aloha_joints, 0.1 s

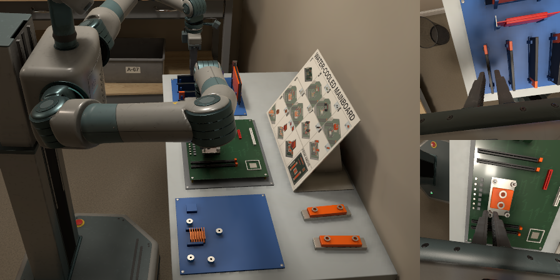R joints 108 23 -102 123 -79 77 1, 456 -42 919, 0 0 -100, 99 10 0, 10. L joints 114 82 -107 132 97 -93 56, 403 425 923, 0 0 -100, 10 -99 0, 23. Torso joints 618. Base. Camera 444 -1229 1863, 2 79 -61, 100 0 4
[1.986, 1.426, -1.862, 2.300, 1.694, -1.622, 0.974, 0.18, 1.878, 0.395, -1.787, 2.141, -1.384, 1.338, 0.018, 0.08, 0.618, 0.000, 0.000, 0.000]

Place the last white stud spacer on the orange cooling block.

[1.986, 1.426, -1.862, 2.301, 1.694, -1.622, 0.974, 0.18, 1.867, 0.394, -1.795, 2.145, -1.399, 1.331, 0.026, 0.06, 0.618, 0.000, 0.000, 0.000]
